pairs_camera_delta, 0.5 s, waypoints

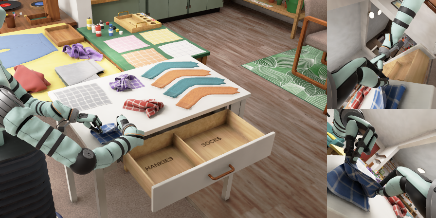R -202 77 1609, -27 28 92, -26 -94 22, 0, tips 9 33 105, 15 42 105, 5 37 52. L -279 97 1557, 53 71 46, -85 44 31, 0, tips 12 -32 106, 14 -44 106, 6 -38 53. Base. Camera 1853, 2 -84 -55

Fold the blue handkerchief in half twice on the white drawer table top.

R: position x=+1 y=+6 z=+1 rotation rx=-0.9 ry=-1.8 rz=-2.8 thumb thumb_x=+5 thumb_y=+19 thumb_z=-8 index index_x=+2 index_y=-17 index_z=-8 middle middle_x=+0 middle_y=-1 middle_z=+1 | L: position x=+1 y=+6 z=+0 rotation rx=-0.4 ry=-0.1 rz=-1.1 thumb thumb_x=+2 thumb_y=-20 thumb_z=-8 index index_x=+3 index_y=+19 index_z=-8 middle middle_x=+0 middle_y=+0 middle_z=+0 | base forward=+0 left=+0 turn_left=+0.0
